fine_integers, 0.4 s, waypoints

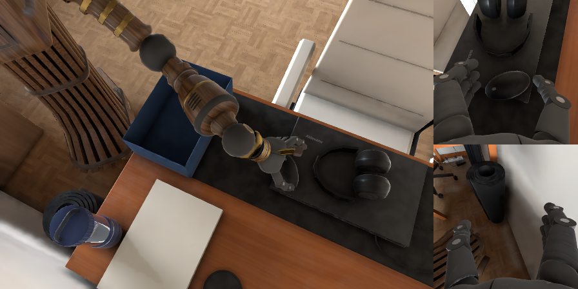R 255 -278 -3, 71 32 -63, 47 -88 9, 126, tips 0 -75 145, 23 74 147, 0 74 147, -23 74 147. L 657 679 100, 25 61 -75, 85 -51 -13, 98, tips 0 60 145, 23 -56 147, 0 -56 147, -23 -55 147. Camera 827 432 891, -36 8 -93, 34 94 -5
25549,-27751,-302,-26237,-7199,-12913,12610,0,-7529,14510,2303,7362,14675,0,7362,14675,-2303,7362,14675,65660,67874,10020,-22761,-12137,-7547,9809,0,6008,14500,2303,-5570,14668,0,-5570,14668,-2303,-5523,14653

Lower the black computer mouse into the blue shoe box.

25553,-27753,-306,-26236,-7195,-12916,12610,0,-7528,14510,2303,7360,14675,0,7360,14675,-2303,7360,14675,65697,67758,10006,-24706,-8734,-8551,8409,0,5280,14524,2303,-5019,14578,0,-5020,14578,-2303,-4863,14663
